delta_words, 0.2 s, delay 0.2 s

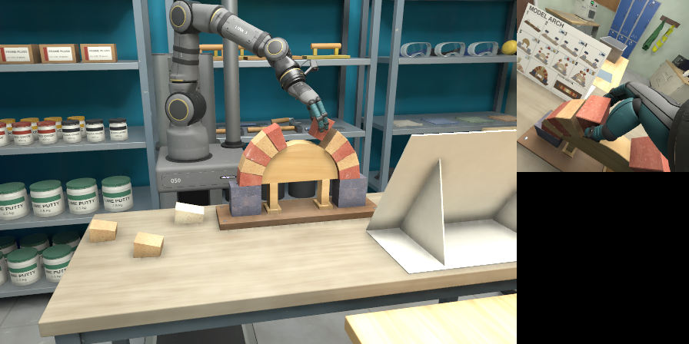R 151 186 982, 37 93 6, 19 -1 -98, 44, tips 13 9 105, 18 65 105, 4 66 105. Base. Camera 423, 0 30 95, 100 1 0

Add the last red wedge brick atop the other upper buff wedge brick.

R right 1 down 7 near 1 tipaway 0 close 15t502529494i500481496m499489498 B500500500
